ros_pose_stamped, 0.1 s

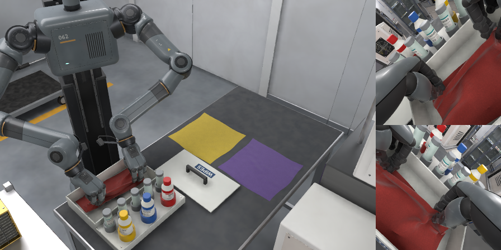R 595 -130 44, 0 0 -100, 85 53 0, 0, tips 16 40 124, 24 53 125, 6 49 126, -14 43 56. L 545 25 30, 0 0 -100, -99 -17 0, 0, tips 15 -47 122, 24 -51 124, 6 -50 125, -14 -43 56. Base. Camera 1465 -206 1039, -70 35 -63, 45 89 0
right_pose: {position: {x: 0.5950, y: -0.1302, z: 0.0445}, orientation: {x: 0.485, y: 0.875, z: 0.001, w: 0.001}}
right_gripper: {position: 0.0000}
right_thumb: {thumb_x: 0.0162, thumb_y: 0.0404, thumb_z: 0.1241}
right_index: {index_x: 0.0240, index_y: 0.0535, index_z: 0.1255}
right_middle: {middle_x: 0.0056, middle_y: 0.0491, middle_z: 0.1256}
right_ring: {ring_x: -0.0136, ring_y: 0.0428, ring_z: 0.0562}
left_pose: {position: {x: 0.5447, y: 0.0252, z: 0.0305}, orientation: {x: 0.765, y: -0.644, z: -0.001, w: 0.002}}
left_gripper: {position: 0.0000}
left_thumb: {thumb_x: 0.0148, thumb_y: -0.0469, thumb_z: 0.1220}
left_index: {index_x: 0.0239, index_y: -0.0512, index_z: 0.1241}
left_middle: {middle_x: 0.0056, middle_y: -0.0502, middle_z: 0.1251}
left_ring: {ring_x: -0.0135, ring_y: -0.0426, ring_z: 0.0561}
base: {forward: 0.0000, left: 0.0000, turn_left: 0.000}

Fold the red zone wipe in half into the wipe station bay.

right_pose: {position: {x: 0.5897, y: -0.1321, z: 0.0443}, orientation: {x: 0.485, y: 0.874, z: 0.000, w: 0.001}}
right_thumb: {thumb_x: 0.0215, thumb_y: 0.0750, thumb_z: 0.1071}
right_index: {index_x: 0.0229, index_y: 0.0352, index_z: 0.1174}
right_middle: {middle_x: 0.0056, middle_y: 0.0319, middle_z: 0.1145}
right_ring: {ring_x: -0.0135, ring_y: 0.0428, ring_z: 0.0562}
left_pose: {position: {x: 0.5412, y: 0.0247, z: 0.0303}, orientation: {x: 0.765, y: -0.644, z: -0.001, w: 0.002}}
left_thumb: {thumb_x: 0.0218, thumb_y: -0.0741, thumb_z: 0.1065}
left_index: {index_x: 0.0230, index_y: -0.0370, index_z: 0.1172}
left_middle: {middle_x: 0.0056, middle_y: -0.0350, middle_z: 0.1159}
left_ring: {ring_x: -0.0134, ring_y: -0.0426, ring_z: 0.0560}
